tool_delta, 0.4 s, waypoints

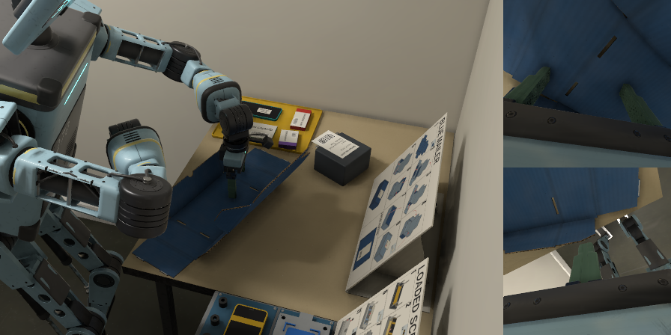R -273 1032 1128, 6 100 8, -56 9 -82, 0. L -47 1116 1298, -1 100 0, -19 0 -98, 105. Base. Camera 1131, 0 64 77, 100 0 0

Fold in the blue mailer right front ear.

R493497500500500501501 L501499501500500500500 B500500500
